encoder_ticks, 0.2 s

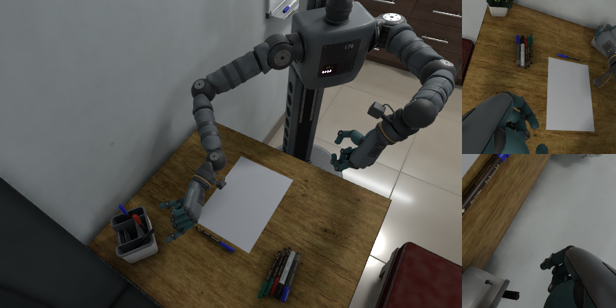R joints 10 75 -20 88 -9 -46 12, 474 -624 877, 13 -96 -24, 99 13 0, 65, tips 15 -9 124, 15 99 126, 6 43 74, -10 40 66, -21 39 60. L joints 94 1 -73 54 112 -85 51, 428 -141 994, -73 -37 -57, -68 42 60, 12, tips 18 -27 107, 18 -66 108, 6 -43 74, -10 -40 66, -22 -39 59. Torso joints 624. Camera 885 -458 1656, -61 6 -79, 20 98 -8
2161,2904,1817,3044,1945,1521,2190,65,15,-9,124,15,99,126,6,43,74,-10,40,66,-21,39,60,3123,2062,1219,2658,3319,1078,2627,12,18,-27,107,18,-66,108,6,-43,74,-10,-40,66,-22,-39,59,624

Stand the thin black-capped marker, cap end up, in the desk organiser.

2162,2899,1816,3034,1941,1529,2191,50,15,3,125,15,88,126,6,44,74,-10,40,66,-21,39,59,3123,2062,1219,2658,3319,1078,2627,13,18,-27,107,18,-66,108,6,-43,74,-10,-40,66,-21,-39,60,624
